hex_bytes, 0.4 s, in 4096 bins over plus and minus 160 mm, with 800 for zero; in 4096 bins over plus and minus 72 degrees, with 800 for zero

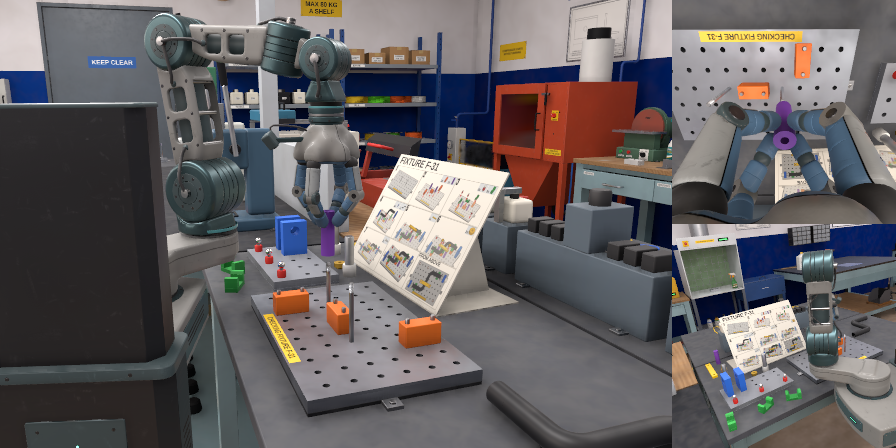R -17 197 942, 0 100 1, 45 -1 89, 18, tips 0 -18 156, 18 0 157, 0 19 156, -19 0 156. Base. Camera 401, 0 22 98, 100 1 0

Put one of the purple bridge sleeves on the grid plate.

7F77E883D800800800FA7800800800800800800800800800800800800800800800
